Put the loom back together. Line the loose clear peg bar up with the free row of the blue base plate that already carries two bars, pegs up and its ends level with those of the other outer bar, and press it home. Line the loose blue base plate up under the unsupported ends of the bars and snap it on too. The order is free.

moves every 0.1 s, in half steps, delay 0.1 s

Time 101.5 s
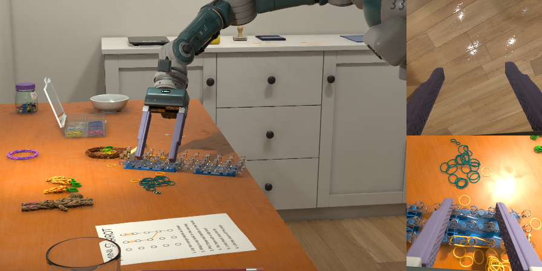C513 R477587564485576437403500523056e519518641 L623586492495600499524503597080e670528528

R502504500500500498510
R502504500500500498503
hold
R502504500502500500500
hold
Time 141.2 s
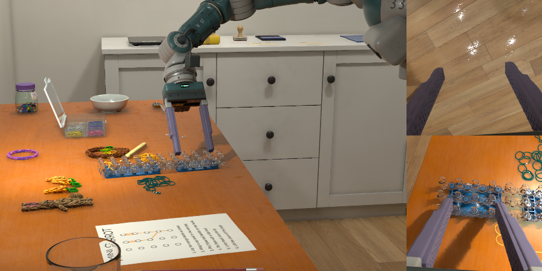C513 R496586575518579441404500471056e519516648 L623586492495600499524503597080e670528528

hold
hold
hold
hold
hold
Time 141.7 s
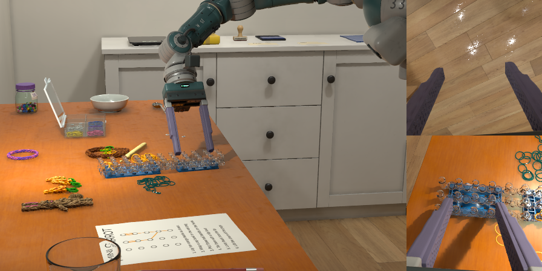C513 R496586575518579441404500471056e519516648 L623586492495600499524503597080e670528528

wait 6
R502506500
R504512502
R504518502
R506522502
hold
R506522502
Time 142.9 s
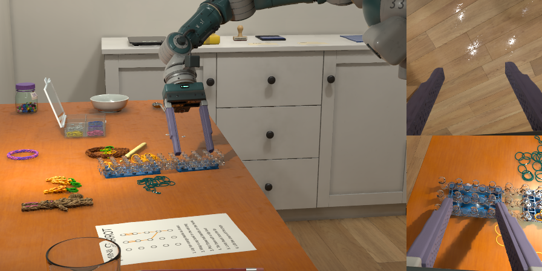C513 R496587575519578440404500471056e519516648 L623586492495600499524503597080e670528528

hold
hold
R504512502502500500500
R502504500500500500500
R500502500
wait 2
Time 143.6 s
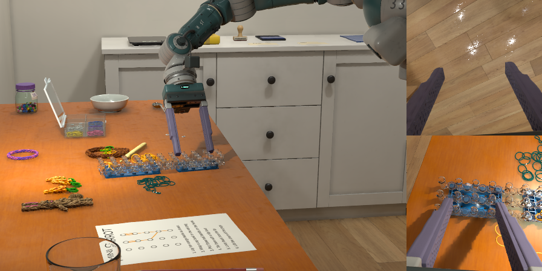C513 R496587575519578440404500471056e519517648 L623586492495600499524503597080e670528528

R500502500500500500510
R500502500500500500503
hold
hold
hold
hold
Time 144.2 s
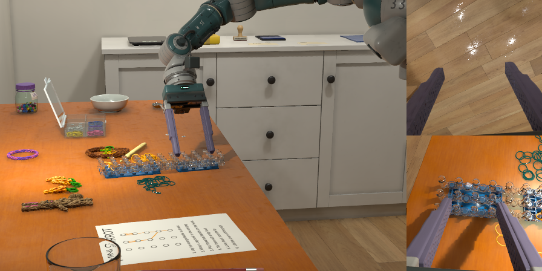C513 R496587575519578440404500471059e519517648 L624586492495600499524503597080e670528528

hold
hold
R500484500
R500470500
R500474500
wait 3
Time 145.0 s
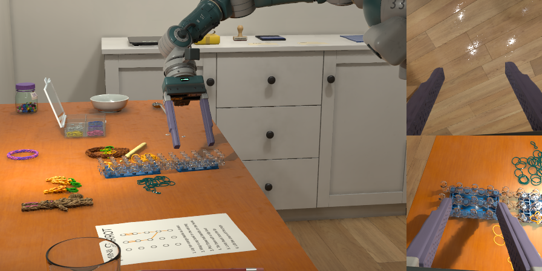C513 R496583575519578440404500471059e519515649 L624586492495600499524503597080e670528528

hold
R492492498500508500465
R482486497500518500500
R468488497502530500500
R458494497502536500500
R452498493502540500500
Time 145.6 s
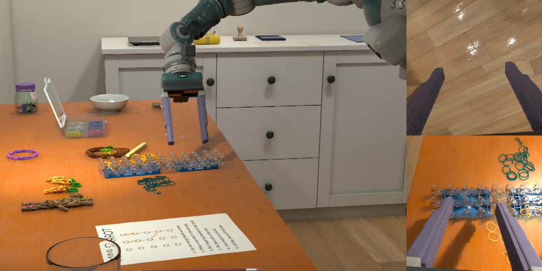C513 R492581574510578438401501484052e519513650 L624586492495600499524503597080e670528528

R452500493500542500500
R452500493500544500500
R452500497502544500500
R452500497502544500500
R452500497502544500500e495482480
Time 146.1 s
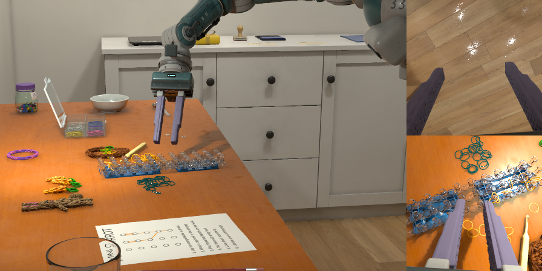C513 R480581573489579439402501520024e518512650 L624586492495600499524503597080e670528528

R452500497502544500500e495482474
R450498497502544500500e495484468
R452500497502544500500e497490466
R454500499500544500500e497494466
R454500499500544500500e499502466
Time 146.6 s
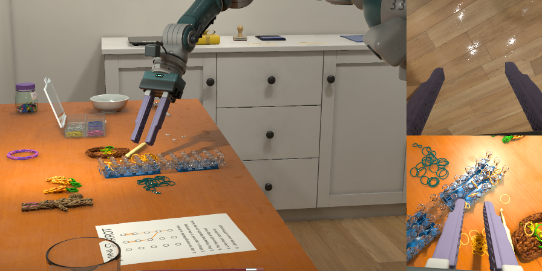C513 R469581572469580448415501553024e518509644 L624586492495600499524503597080e670529528

R452500499502544498500e503504462
R454500499502544498500
R454502501502542500500
R458504501502540500500
R462508501502536500500
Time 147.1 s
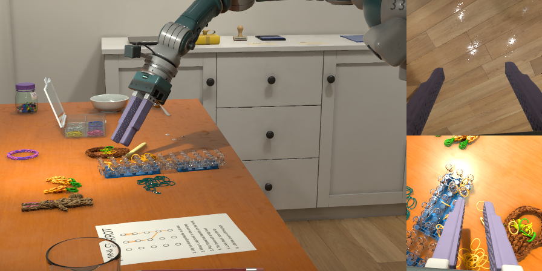C513 R458581572453581463439501579024e518509634 L624586492495600499524503597080e670529528

R474518499500526500500
R486528500500514500500
R496524502
hold
hold
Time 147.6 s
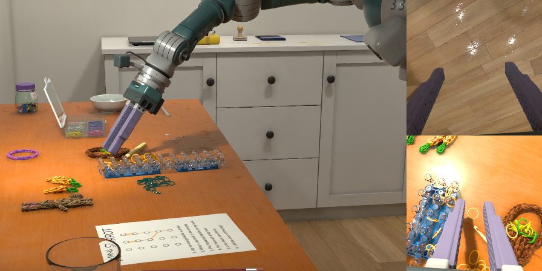C513 R453586572449581471452501588024e520514625 L624586492495600499524503597080e670529528

hold
R500512500
R498522500
R498526500
R500522500
R500516498
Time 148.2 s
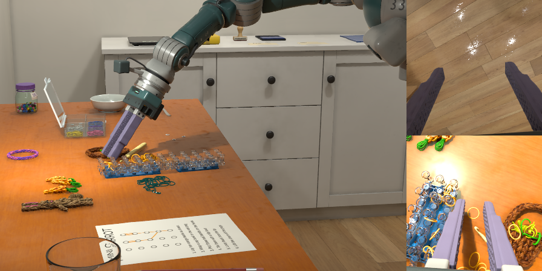C513 R453589572449581471452500588024e521517623 L624586492495600499524503597080e670529528

R500510498
R498506500
R500506500
hold
hold
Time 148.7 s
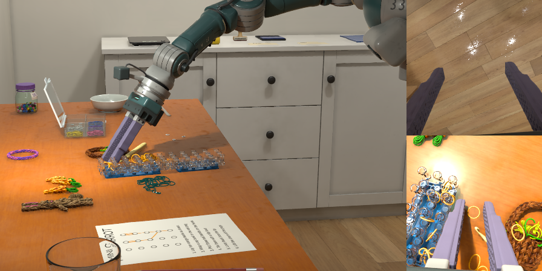C513 R453591572449581471452500588024e522519622 L624586492495600499524503597080e670529528

hold
hold
R500502500
hold
hold
R500502500500500500497
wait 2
R500502500500500500496
hold
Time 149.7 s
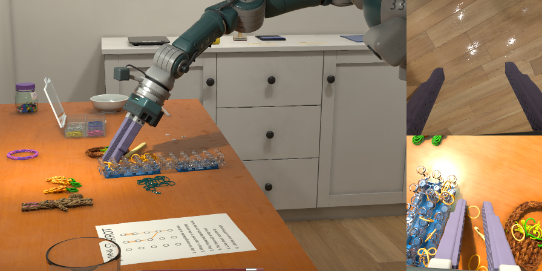C513 R453592572449581472452500588020e522520622 L623586492495600499524503597080e670529528

R502502498500500500497
hold
R502500498500500500497
hold
R502500498500500500497
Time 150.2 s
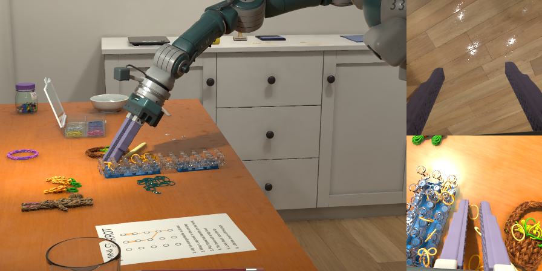C513 R453592572449581472452500588014e522520622 L624586492495600499524503597080e670529528

R500500500
hold
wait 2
R500496500
R500492500500500500503
R500482500500500500503
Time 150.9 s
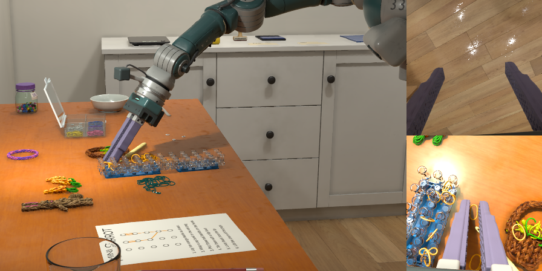C513 R453591572449581472452500588011e522519622 L624586492495600499524503597080e670529528

R500474500500500500503
R500466500500500500503
R500464502
R500468500500500500497
R500478500
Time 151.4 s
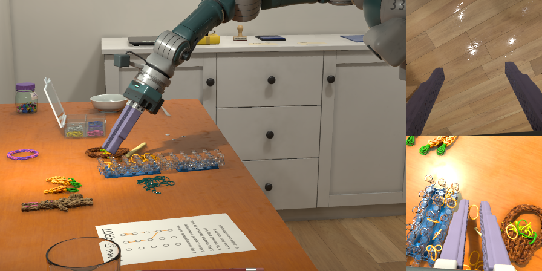C513 R453584572448581472452500588015e520514625 L624586492495600499524503597080e670529528

R500488500
R500496500500500500509
hold
hold
R500500500
hold
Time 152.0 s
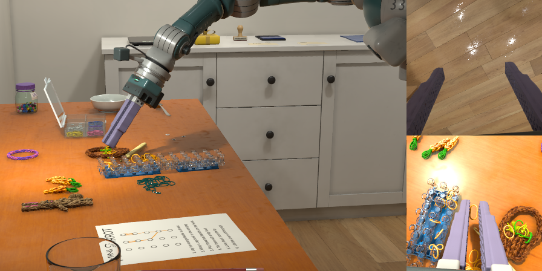C513 R453582572448581472452500588012e520512626 L624586492495600499524503597080e670529528

hold
hold
R508500492
R516500484
R525500475
R529502473
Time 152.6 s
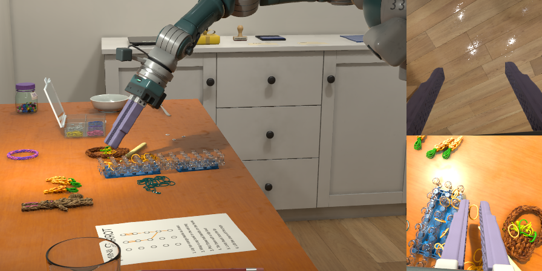C513 R455582570448581472452500588014e520512625 L624586492495600499524503597080e670529528

R527502473
R521504477
R514508486
R508512494
hold
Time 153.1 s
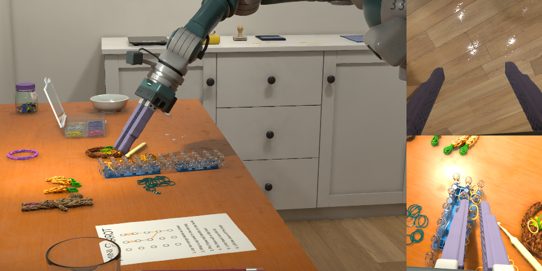C513 R460583565448581472452500588014e521511623 L624586492495600499524503597080e670529528

hold
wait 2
R500502500500500500509
hold
R500502500
hold
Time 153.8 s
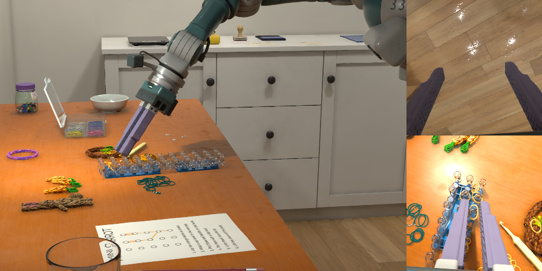C513 R460584565448581472452500588016e521511622 L624586492495600499524503597080e670529528

hold
hold
hold
hold
R500500500500500500478
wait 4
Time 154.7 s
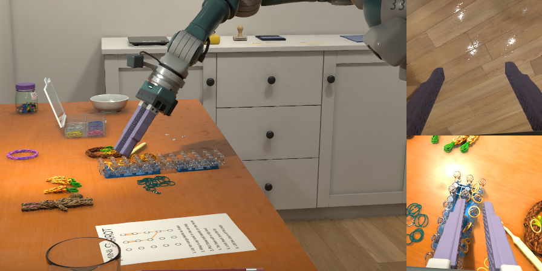C513 R460584565448581472452500588019e521511622 L624586492495600499524503597080e670529528

hold
hold
hold
R500502500
hold
R500506500
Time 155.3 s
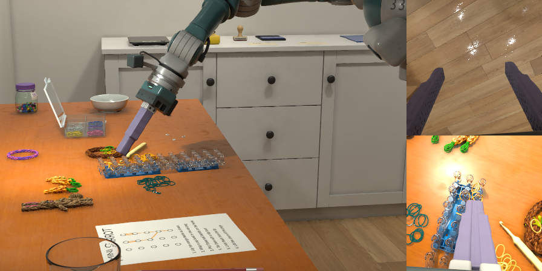C513 R460584565448581472452500588000e521511622 L624586492495600499524503597080e670529528

R500510500
R502510500
R504510502
R504510502
hold
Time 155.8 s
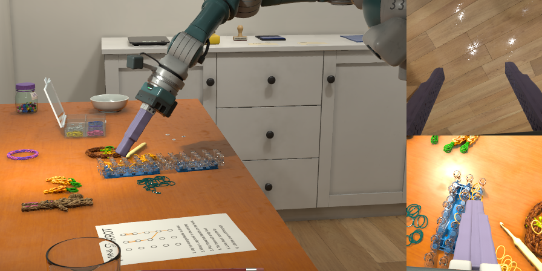C513 R460585565448580471452500588000e521512622 L623586492495600499524503597080e670529528

hold
R506516504
R506522506
hold
R508522506
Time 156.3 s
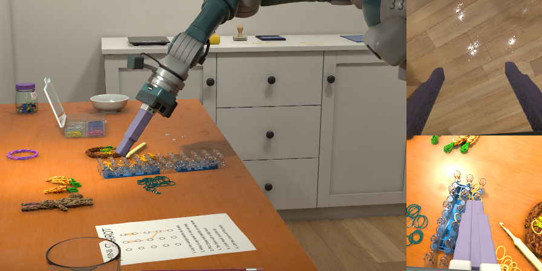C513 R460585565448580471452500588000e521512622 L623586492494600499524503597080e670529528

hold
hold
hold
R508526506
R508528508
hold
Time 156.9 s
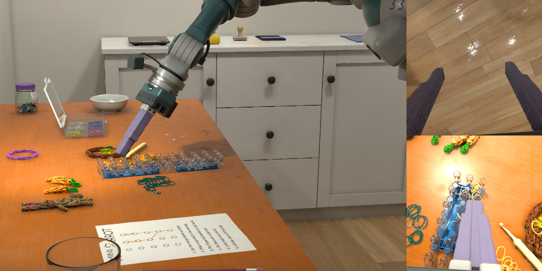C513 R460585565447580471452500588000e521512623 L623586492494600499524503597080e670529528

R508526506
R506514504
R502500500
R502492500
R502486496
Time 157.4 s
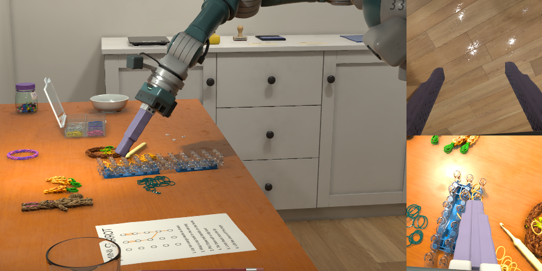C513 R460585565448581471452500588000e521512622 L623586492495600499524503597080e670529528

R507482480
R515486466
R531498475
R540508497
R532508509
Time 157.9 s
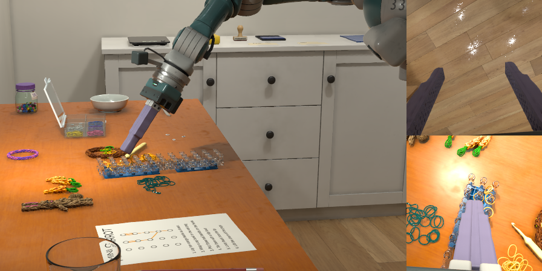C513 R464582560448581472452500588000e522511620 L624586492495600499524503597080e670529528

hold
hold
hold
hold
R500508502
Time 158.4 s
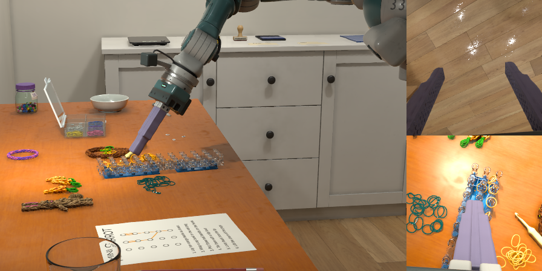C513 R467583561448581472452500588000e521509622 L624586492495600499524503597080e670529528

R500514502
R502516502
R504514502
R504516502
R506520504e500518506
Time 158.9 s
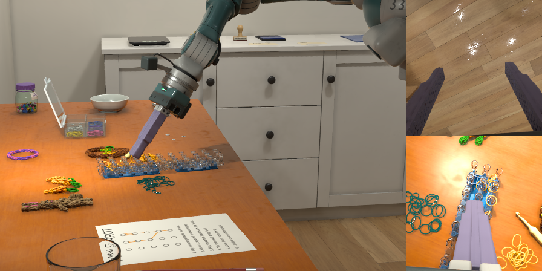C513 R467585562448580471452500588000e521510622 L623586492495600499524503597080e670529528

R506522504
hold
hold
R504510502
R502500500
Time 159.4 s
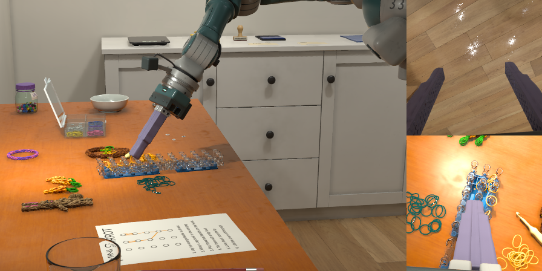C513 R467585562447580471452500588000e521511623 L623586492495600499524503597080e670528528

R502494498
R502490494
R503492482
R507496472
R507504476
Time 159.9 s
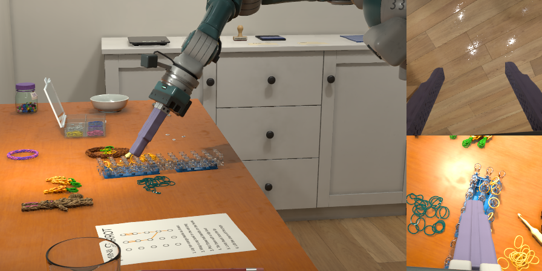C513 R467584560448581472452500588000e521511622 L623586492495600499524503597080e670529528

R506510488
R502514500
R502514502
R502518506
R504522506
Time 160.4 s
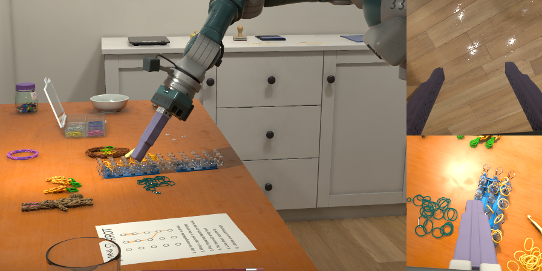C513 R468585557448580471452500588000e522512619 L623586492495600499524503597080e670528528

hold
R506522508
hold
hold
R502510504
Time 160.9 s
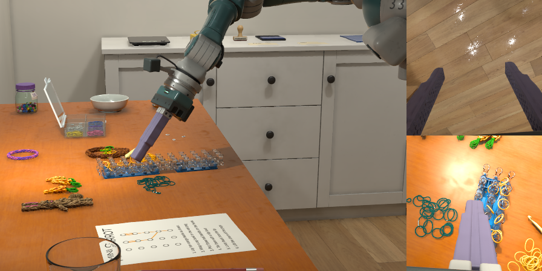C513 R468585557448580471452501588000e522512619 L623586492494600499524503597080e670528528

R502498502
R502484500
R508472498500500500500
R528468491496500506500
R552474485494500512500
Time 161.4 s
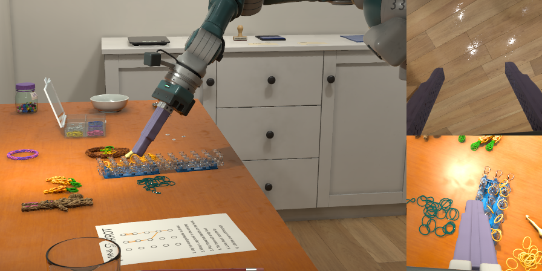C513 R469581557448580471452500588000e522511620 L624586492495600499524503597080e670529528

R567478480492500514500
R569480478490500516500e498486498
R555484480492500512500e502490494
R544490485494500510500e504494490
R524494491
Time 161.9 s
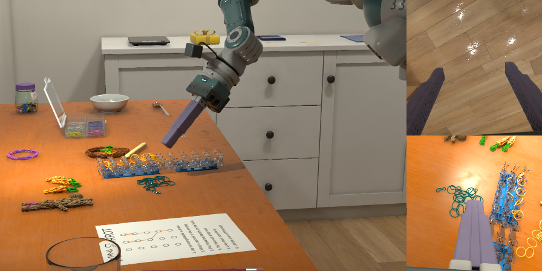C513 R484577552439572466452500588000e521506621 L624586492495600499524503597080e670529528

hold
hold
hold
R508486504500500500540
R518468509500500500540
R530444517500500500540e491480530
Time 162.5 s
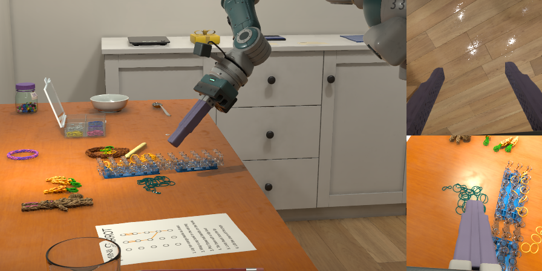C513 R486575552438571466452500588000e521505621 L624586492495600499524503597080e670528528

R537432521500500500540e489484540
R535436519500500500540e491490536
R526450515500500500540e495496524
R514472508500500500540e496502514
Re498504506
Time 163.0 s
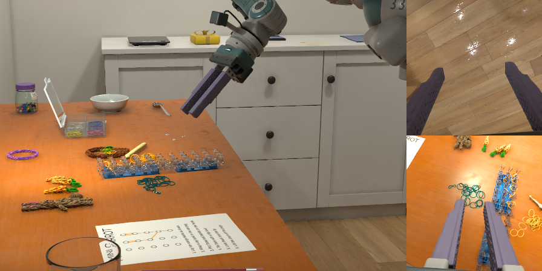C513 R494561556438570465452500588029e519502628 L624586492495600499524503597080e670529528

hold
hold
hold
hold
hold
